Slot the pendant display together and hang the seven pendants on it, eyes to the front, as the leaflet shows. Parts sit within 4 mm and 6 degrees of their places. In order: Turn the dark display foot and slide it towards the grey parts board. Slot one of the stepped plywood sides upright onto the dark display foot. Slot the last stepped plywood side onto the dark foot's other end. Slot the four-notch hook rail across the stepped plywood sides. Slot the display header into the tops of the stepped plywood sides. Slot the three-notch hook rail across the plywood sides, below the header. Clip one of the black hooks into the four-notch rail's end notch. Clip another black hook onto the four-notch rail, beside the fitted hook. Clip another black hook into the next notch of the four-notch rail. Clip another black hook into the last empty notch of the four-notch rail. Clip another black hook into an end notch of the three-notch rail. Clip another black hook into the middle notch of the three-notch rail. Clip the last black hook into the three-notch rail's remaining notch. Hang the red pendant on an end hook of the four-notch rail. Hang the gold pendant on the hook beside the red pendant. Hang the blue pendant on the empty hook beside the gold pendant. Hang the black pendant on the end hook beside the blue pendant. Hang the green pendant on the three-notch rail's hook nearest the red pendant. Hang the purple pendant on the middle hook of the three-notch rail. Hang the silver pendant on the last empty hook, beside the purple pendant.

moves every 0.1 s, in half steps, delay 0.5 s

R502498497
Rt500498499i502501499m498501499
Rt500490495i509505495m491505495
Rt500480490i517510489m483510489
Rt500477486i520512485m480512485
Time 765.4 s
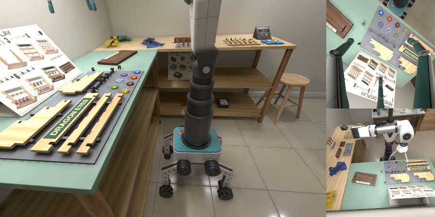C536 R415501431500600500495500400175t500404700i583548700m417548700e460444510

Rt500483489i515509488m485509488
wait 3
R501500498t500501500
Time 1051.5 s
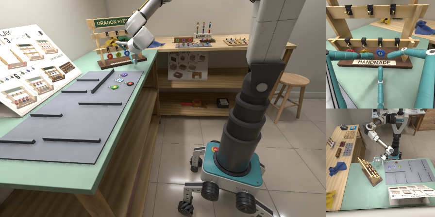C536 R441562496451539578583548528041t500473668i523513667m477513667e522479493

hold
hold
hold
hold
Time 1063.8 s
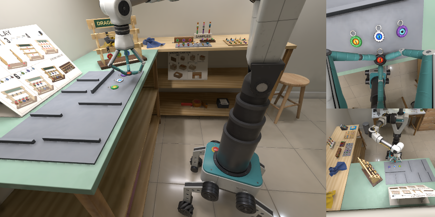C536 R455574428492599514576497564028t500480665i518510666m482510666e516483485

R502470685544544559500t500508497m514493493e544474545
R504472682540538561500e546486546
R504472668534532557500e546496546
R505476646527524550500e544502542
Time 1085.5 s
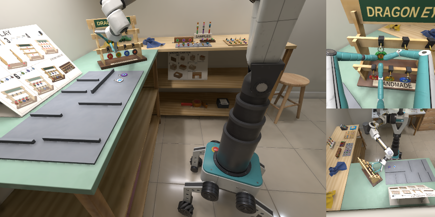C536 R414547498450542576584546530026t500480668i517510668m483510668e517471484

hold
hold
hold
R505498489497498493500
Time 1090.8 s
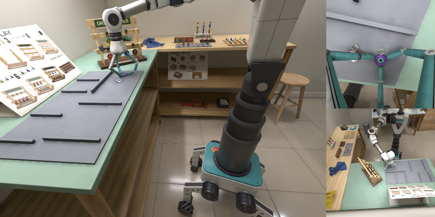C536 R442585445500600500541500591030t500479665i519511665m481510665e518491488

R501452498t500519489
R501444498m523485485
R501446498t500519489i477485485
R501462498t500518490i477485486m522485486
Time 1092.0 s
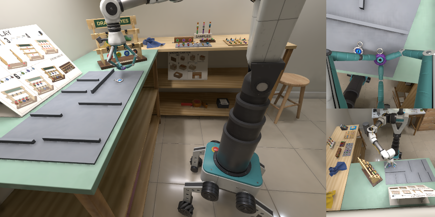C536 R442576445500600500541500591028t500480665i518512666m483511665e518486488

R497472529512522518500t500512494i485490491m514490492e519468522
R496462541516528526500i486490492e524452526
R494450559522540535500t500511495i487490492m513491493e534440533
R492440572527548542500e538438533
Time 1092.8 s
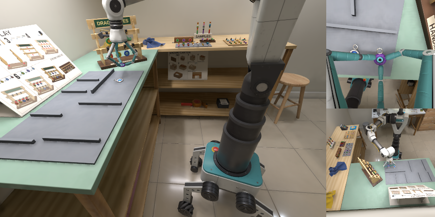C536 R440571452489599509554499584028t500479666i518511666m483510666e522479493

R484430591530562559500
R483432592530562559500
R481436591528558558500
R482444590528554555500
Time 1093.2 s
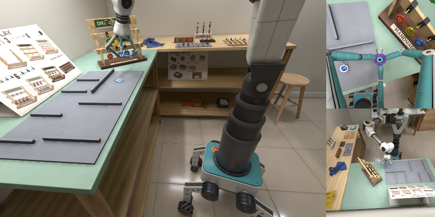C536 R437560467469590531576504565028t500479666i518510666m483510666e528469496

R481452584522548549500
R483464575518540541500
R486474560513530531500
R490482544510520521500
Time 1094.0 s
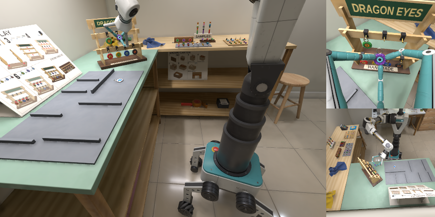C536 R431542497458555572589541521028t500479666i518510666m483510666e527464493

hold
R501498498
hold
hold
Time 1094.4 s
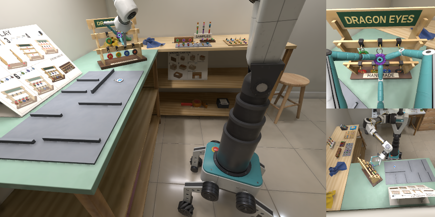C536 R430540501459551576588545518028t500479666i518510666m483510666e526464493

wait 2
R495508507503500502500
R490520518508500506500
R488528525511500505500
R486528527513498506500
R489524524511498505500
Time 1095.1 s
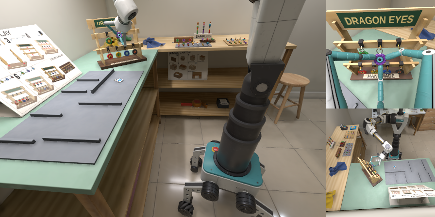C536 R430540501458550576587545518028t500479666i518510666m483510666e526464493

R490520518508498506500
hold
R498506503503500502500
Ri489491493m510491494
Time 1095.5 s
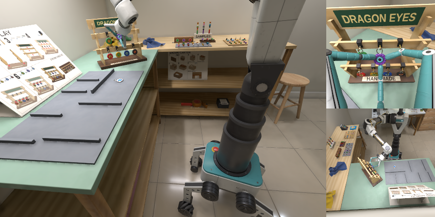C536 R428544504457546578586547520028t500479666i518510666m483510666e524467492

hold
hold
R501496498t500509495i490493495m509493495
R501494498t500504498i496497498m504497498
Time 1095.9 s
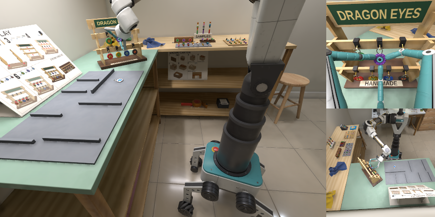C536 R427547507455542579585548522028t500479666i518510666m483510666e524469492

Rt500499500i500500501m500500501
R500492500i501501500m499501500
Rt500498500i502501500m498501500
Rt500497500i503502500m497502500
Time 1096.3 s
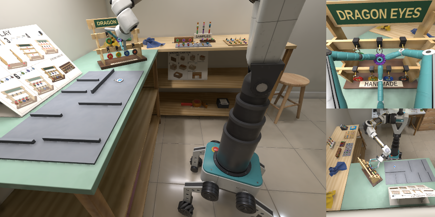C536 R427547507456542579585548523028t500479666i518510666m482510666e523470492

Rt500497500i503502500
R502496494t500498501i503502501m497502501
R510488482t500498501
R518482466
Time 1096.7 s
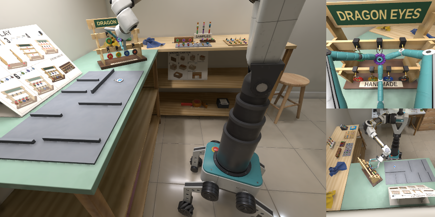C536 R427546508456542579585548523031t500477666i519511666m481510666e524469492

R524476458m499501500e498480492
R524476458
R517482468i501501500
hold
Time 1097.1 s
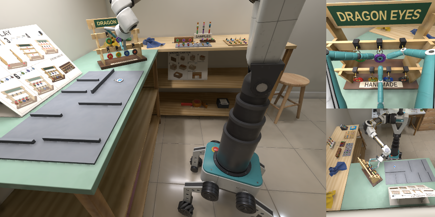C536 R427546507456542579585548523038t500474667i522513667m478512667e524469492

hold
hold
hold
hold
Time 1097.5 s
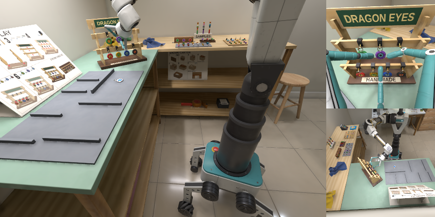C536 R430543501455542579585548523040t500473667i523513667m477513667e524466491

hold
R501502484496498495500
R501506470493496488500
R502514443487494477500
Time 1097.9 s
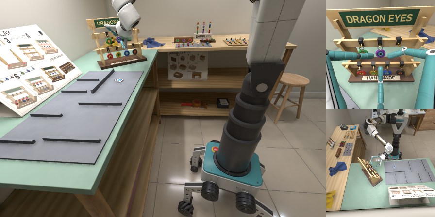C536 R430542501456542579585548523041t500473667i523514667m477513667e523466490

R504522423482490466500t500497500i502501500m497502500
R505530397475484454500
R507538376469478445500
R509544363463470441500
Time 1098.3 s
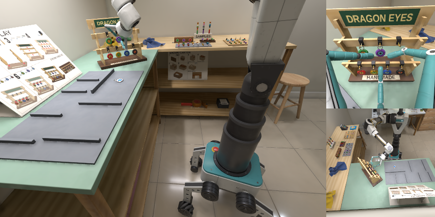C536 R430543499456544578586546523041t500473667i523514667m477513667e523465490

R510546357460464439500
R511550355456458441500
R515550358455454442500
R517550361452450446500
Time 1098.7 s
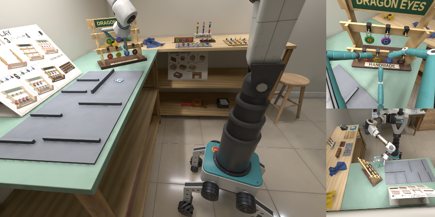C536 R431549485462561570592529525046t500470667i525515667m474515667e520466487

R518550367452448450500
R518548377453446456500
R518546389454448461500
R518540403460454470500
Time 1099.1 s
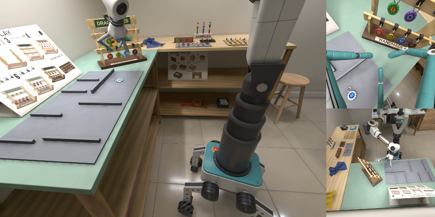C536 R434558462474584547592506540046t500470667i525515667m474515667e517471484

R514534420465462476500
R512524440475472483500
R509516458482480488500
R506508473
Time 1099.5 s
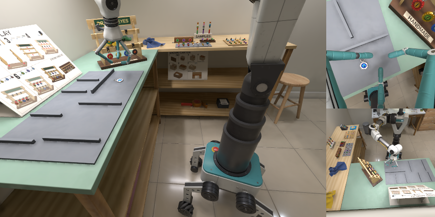C536 R438567440489598519577496563046t500470667i525515667m474515667e514480482

hold
hold
hold
hold
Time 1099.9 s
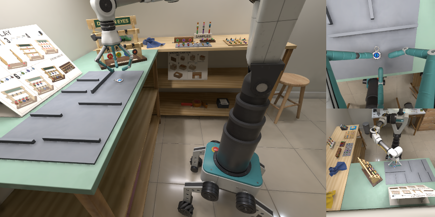C536 R440572429499600502564499576046t500470667i525515667m474515667e512487480

hold
hold
hold
hold
R501512498500502500500
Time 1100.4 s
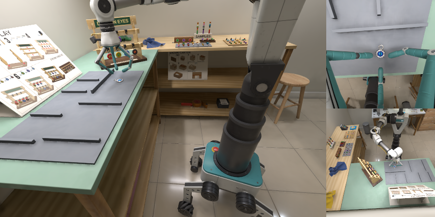C536 R441573427500600500563500578046t500470667i525515667m474515667e512488479

R502528497500504500500
R502544497500506500500
R501552496499508502500
R501546496499508502500
R502538497
R502528497
R501522498500502500500
R501516498
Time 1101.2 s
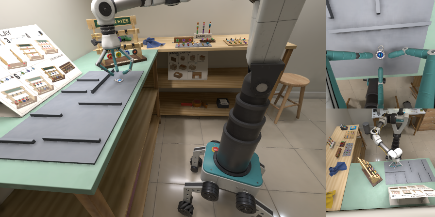C536 R441577427500600500564500577046t500470667i525515667m474515667e512491479

R501508498
hold
Rt500502500i498499500m502499500
Rt500508500i493496500m507496500
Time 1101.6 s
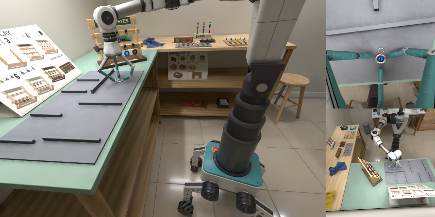C536 R441584426500600499566501575046t500470667i525515667m474515667e512495479

Rt500511500i490494500m510494500
Rt500502499i496498499m504498499
Rt500505497i492495496m508495496
Rt500502498i496498497m504498497
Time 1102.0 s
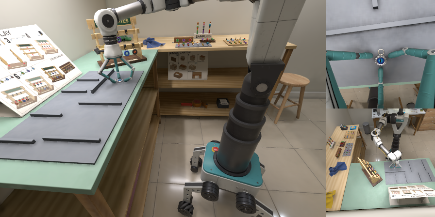C536 R441585426500600499567501574046t500471667i525515667m474515667e512495478

Rt500503500i496498499m504498499
R501496498
R501488498
R501472498
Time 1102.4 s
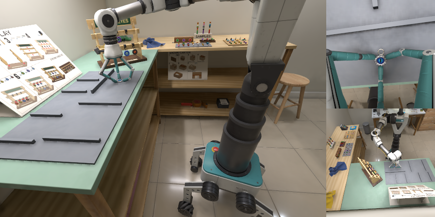C536 R441585427500600499567501574030t500478666i518510666m481511666e512495478

R501454498
R502444497t500503499m504497498
R502448497t500504498i496498498m505497498
R501462498t500506497i494496497m507496497
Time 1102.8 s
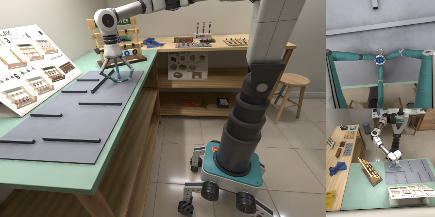C536 R441585427500600499567501574028t500479666i517510666m482511667e512495479

R501478498t500507497i493496497
Ri492495497m508494496
Rt500508496i491495496m509494495
Ri491494495m510493495
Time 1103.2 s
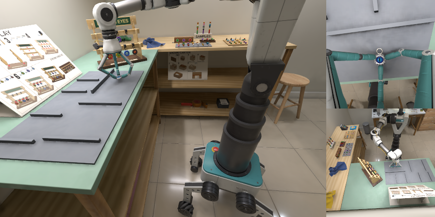C536 R441578427500600499567501574028t500479666i517510666m482511667e512491479

Rt500509496i490494495
Rt500510495i489493494m511492494
R502492508505504503500i488493494m512492494
R501486520508510506500t500511494i488493493m513491493e506478509
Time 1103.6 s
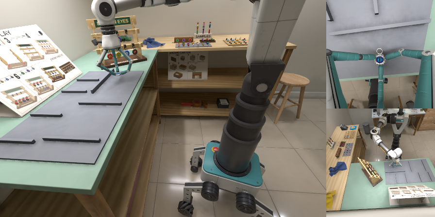C536 R441575427500600499567501574028t500479666i517510667m482511667e512490479

R502476540517516511500t500512494i487492493
R504468558523524516500
R506458579530532523500
R507448599536540529500
R509438618541546535500
R511434629543548539500
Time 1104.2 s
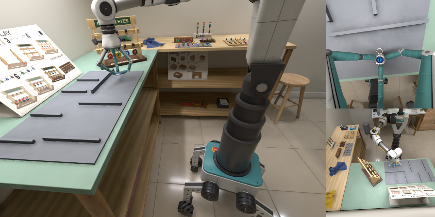C536 R440575429498600502569500573028t500479666i517510667m482511667e513487481

R514432640544548545500
R515430645544546549500
R516430651543544554500
R516430654541540557500
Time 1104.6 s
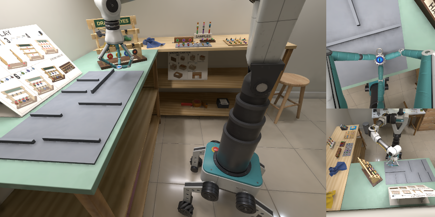C536 R440568442488598518580499560028t500479666i517510667m482511667e517478486

R517434652537536556500
R517438645532530556500e556474545
R515446631527524550500
R513456613522518542500
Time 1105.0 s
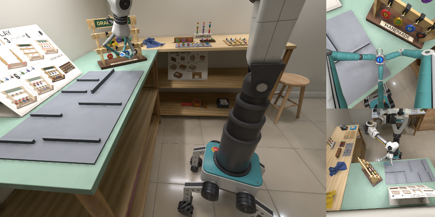C536 R441557466473585545592509538028t500479666i517510667m482511667e524468492

R509468586517514531500
R506476562511510522500
R504484537
hold
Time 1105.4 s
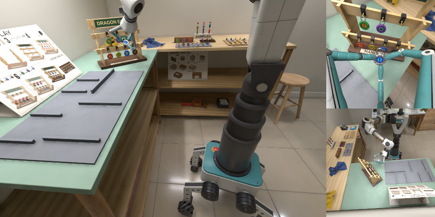C536 R443546492461565565592531524028t500479666i517510667m482511667e533463500

hold
R501496498502500501500
hold
hold
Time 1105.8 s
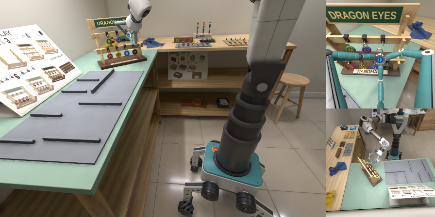C536 R443541506456552573587545521028t500479666i517510667m482511667e538463504

R502498497
hold
Rm512490493
hold
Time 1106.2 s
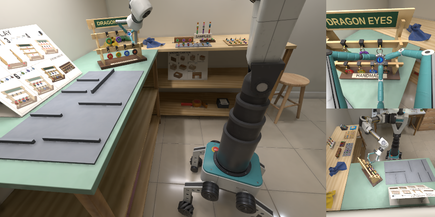C536 R444540508456550574586546520028t500479666i517510667m482511667e538463504

hold
R497504505505500503500
R492512512509500504500
R488522518513500506500
R484524523514500507500
R488524521514500507500
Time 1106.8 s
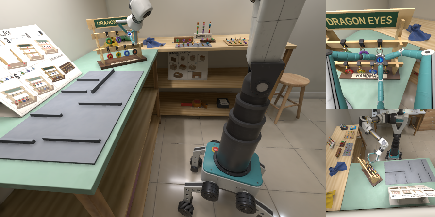C536 R444540508456550574586546520028t500479666i517510667m482510667e538463504

R490520518513500506500
R493516514508500506500
R495514511507500505500
R495508507
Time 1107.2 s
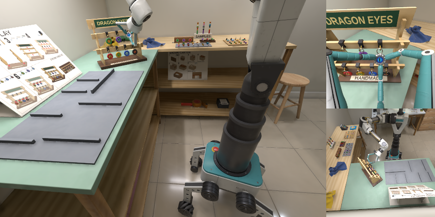C536 R442543511454545577585547523028t500479666i517510667m482510667e536466503

hold
hold
Ri488491493
hold
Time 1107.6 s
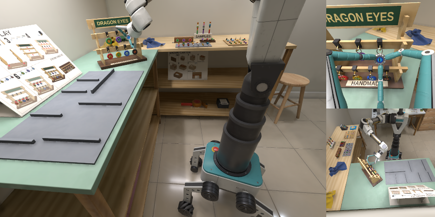C536 R440546514453539579584548525028t500479666i517510667m482510667e534468502

hold
R501496498t500510495i490492494m510491494
R501494498t500504498i496497498m505496498
R500492500t500499500i500500501m500500501
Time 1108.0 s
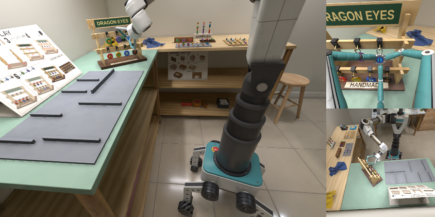C536 R440546514453538580583549526028t500479666i517510667m482510667e534469502

Ri501501500m499501500
Rt500498500i502501500m498501500
Rt500497500i504502500m497502500
Rt500496500i505503500m496502500
R503494495t500497501m497502500
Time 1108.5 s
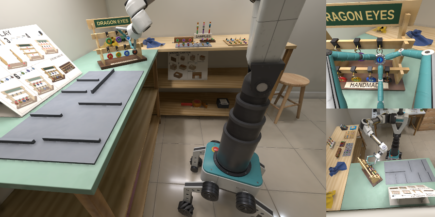C536 R440546515453538580583549526028t500479666i517510667m482510667e534469502

R511488481t500498501
R520482467
R524478458e496484492
R524478458
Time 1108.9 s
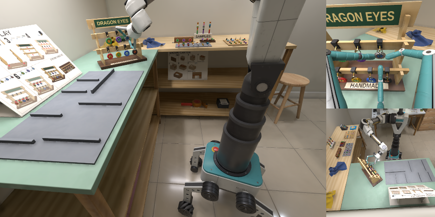C536 R439546515453538580583549526034t500476666i520511667m479512667e534469502

R519484469
hold
hold
hold
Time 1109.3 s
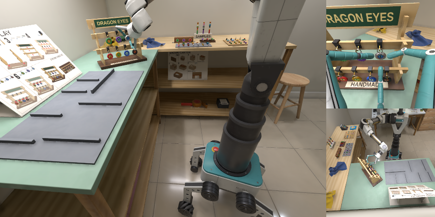C536 R441544512453538579583549526040t500474667i523513667m477513667e534467502

hold
hold
hold
R500512486498498499500
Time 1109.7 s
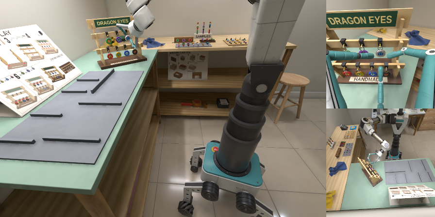C536 R444542508453538579583549526040t500474667i523513667m477513667e534466501

R499528473495496497500
R497554454493494493500
R496574439491492492500
R496590435494492491500
